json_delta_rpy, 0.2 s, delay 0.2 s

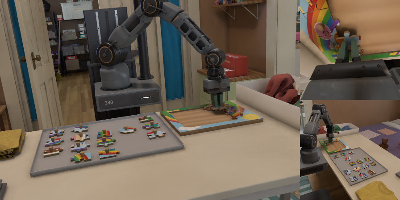R 384 389 51, 0 0 -100, 5 -100 0, 11. Base. Camera 1554 -85 424, -95 16 -26, 19 98 -9

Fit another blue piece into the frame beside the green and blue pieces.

{"arm": {"position": {"x": 0.5, "y": -0.2, "z": -4.8}, "grip": 0.00}}
